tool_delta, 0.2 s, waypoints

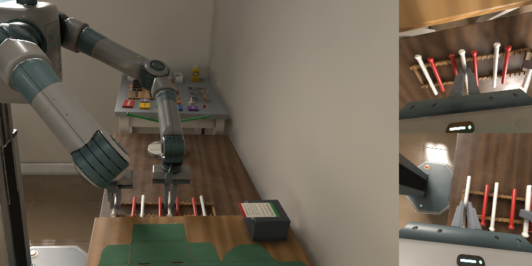R -242 766 1142, -3 94 34, 100 0 10, 11. L -51 765 1162, -2 98 17, -99 0 -10, 11. Base. Camera 803, 3 38 93, 100 -8 0

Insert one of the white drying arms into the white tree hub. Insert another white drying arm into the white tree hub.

R532502471500499501489 L473492468500500499489 B500500500
